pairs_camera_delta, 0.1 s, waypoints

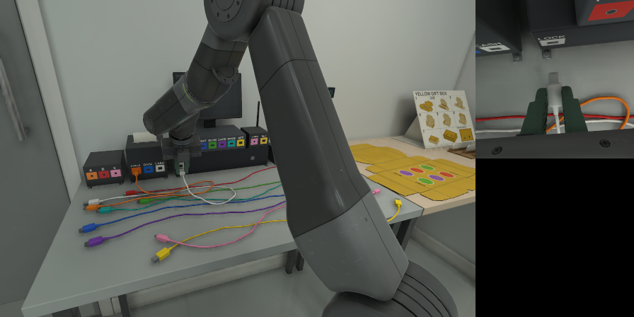R -181 36 781, -15 72 68, 95 -10 31, 16. Base. Camera 1195, 3 -92 -39

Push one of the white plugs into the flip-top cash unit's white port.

position x=-4 y=-1 z=+12 rotation rx=+0.0 ry=-0.2 rz=-0.1 grip=-16 | base forward=+0 left=+0 turn_left=-0.1
